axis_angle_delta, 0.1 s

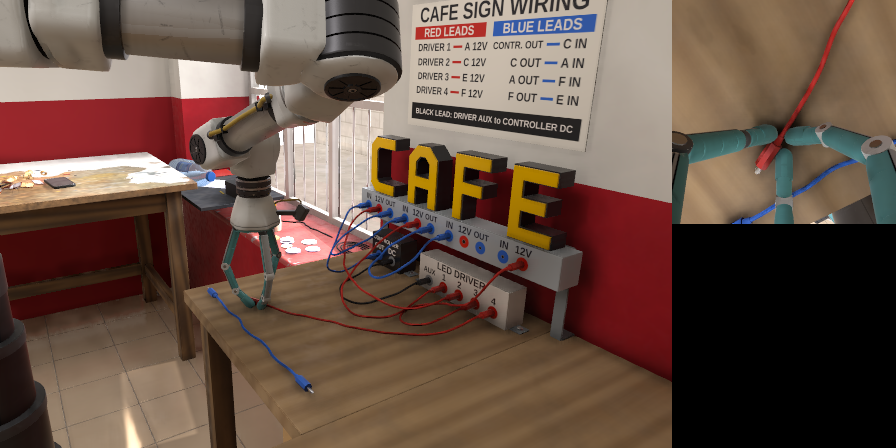R 426 -22 12, 0 0 -100, -90 -44 0, 10, tips 0 -13 199, 7 4 199, -12 7 199. Base. Camera 54 -809 433, 54 78 -30, 82 -57 0

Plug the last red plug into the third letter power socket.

position: 0.0 0.0 -0.1; rotation: -0.56 0.79 -0.24 0.1; gripper: 0.8; thumb: 0.0 -0.1 0.0; index: -0.4 -0.2 0.0; middle: -0.1 0.0 0.0
